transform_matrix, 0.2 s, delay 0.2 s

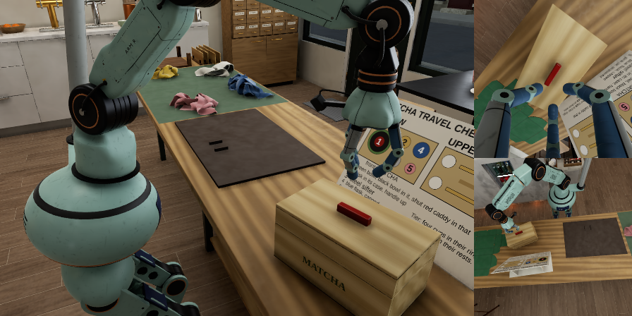R 374 -441 255, -2 -2 -100, 95 30 -2, 38, tips 0 -27 146, 23 14 146, -23 13 146. Base. Camera -55 -878 583, 34 82 -47, 92 -39 -2
matrix: -0.301 0.953 -0.021 0.374 0.954 0.301 -0.015 -0.441 -0.008 -0.025 -1.000 0.255; gripper: 0.038; thumb: 0.000 -0.027 0.146; index: 0.023 0.014 0.146; middle: -0.023 0.013 0.146
base: 0.000 0.000 0.000

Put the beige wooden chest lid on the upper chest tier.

done
